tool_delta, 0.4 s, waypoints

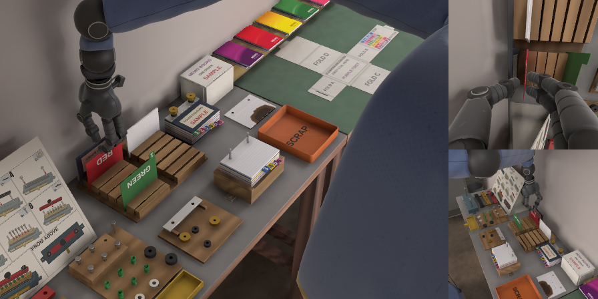R -300 1085 1226, -10 99 7, 80 12 -59, 12, tips 0 -18 177, 15 16 178, -15 16 178. Base. Camera 2028, 0 67 74, 100 0 0

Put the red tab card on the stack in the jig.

R502504536498500500499i500500500m500500500 B500500500
